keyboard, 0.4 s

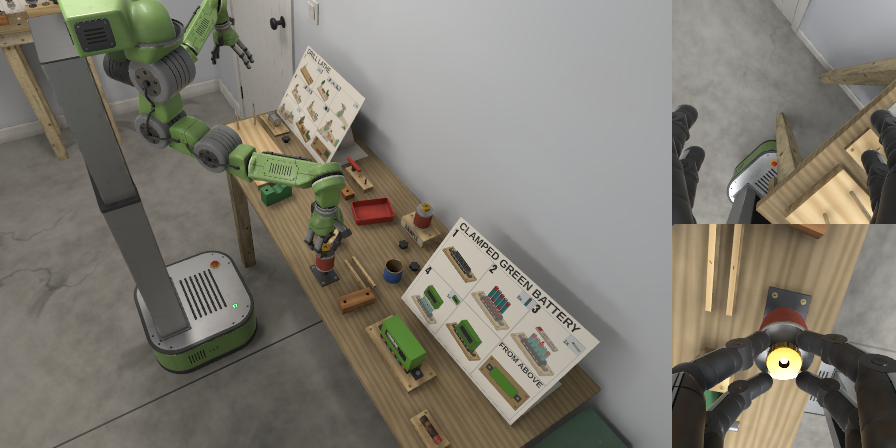R 13 988 822, 0 100 0, -72 0 -69, 19, tips 19 -18 147, 18 18 146, -18 17 147, -18 -18 146. L -374 925 1724, 10 98 18, 97 -5 -25, 126, tips 18 74 147, 18 -74 147, -18 -74 147, -18 74 147. Base. Camera 1113, 3 74 68, 100 -4 0

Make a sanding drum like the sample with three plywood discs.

R> r1 s1 q31 x1
